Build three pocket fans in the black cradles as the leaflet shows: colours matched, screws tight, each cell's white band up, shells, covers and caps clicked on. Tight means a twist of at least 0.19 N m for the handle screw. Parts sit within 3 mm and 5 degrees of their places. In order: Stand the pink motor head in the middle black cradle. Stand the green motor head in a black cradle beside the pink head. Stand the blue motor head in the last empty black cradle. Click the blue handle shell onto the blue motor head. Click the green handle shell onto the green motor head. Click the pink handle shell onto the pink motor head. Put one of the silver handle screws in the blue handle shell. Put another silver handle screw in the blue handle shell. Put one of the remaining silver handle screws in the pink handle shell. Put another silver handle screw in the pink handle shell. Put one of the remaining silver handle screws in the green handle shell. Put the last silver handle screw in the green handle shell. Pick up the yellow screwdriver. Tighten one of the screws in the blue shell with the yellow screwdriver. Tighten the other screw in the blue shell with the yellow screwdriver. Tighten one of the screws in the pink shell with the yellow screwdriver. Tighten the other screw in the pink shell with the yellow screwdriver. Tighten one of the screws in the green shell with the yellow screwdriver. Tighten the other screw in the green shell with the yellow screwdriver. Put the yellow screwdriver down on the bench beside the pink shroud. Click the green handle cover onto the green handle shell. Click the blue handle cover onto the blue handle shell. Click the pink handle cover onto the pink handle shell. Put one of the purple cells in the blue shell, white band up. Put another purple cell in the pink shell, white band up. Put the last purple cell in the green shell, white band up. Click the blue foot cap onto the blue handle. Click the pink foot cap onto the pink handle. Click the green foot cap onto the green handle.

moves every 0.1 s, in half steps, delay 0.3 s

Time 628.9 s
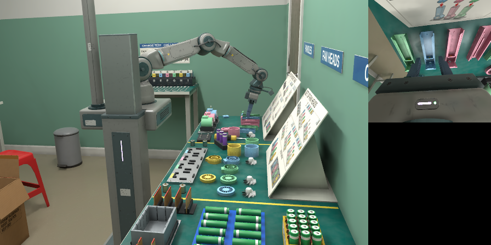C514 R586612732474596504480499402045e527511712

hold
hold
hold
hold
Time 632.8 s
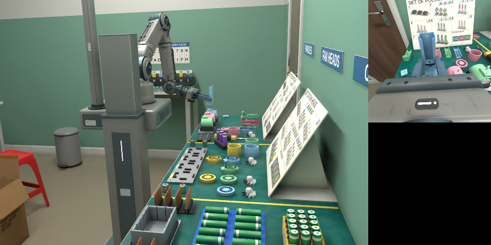C514 R536582720595526481480499402030e468481744

R500528500
R500522498
R500518500500500502500
hold
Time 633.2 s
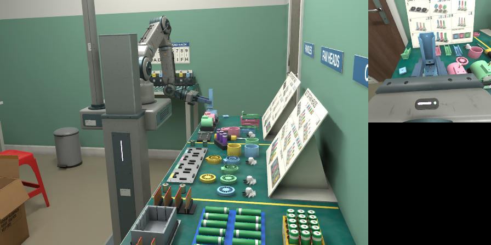C514 R535588720594526480479499402030e469487748

hold
R498508502
R498502500
R498498500
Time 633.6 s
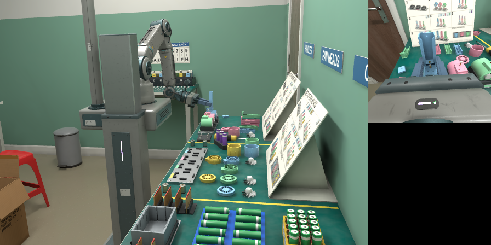C514 R536589720595525480479500402030e470489749

R498494500
hold
hold
R498498502
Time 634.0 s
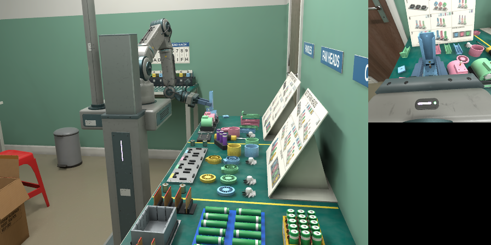C514 R536589720594526480479499402030e470488748

hold
hold
R498502500
R498504500
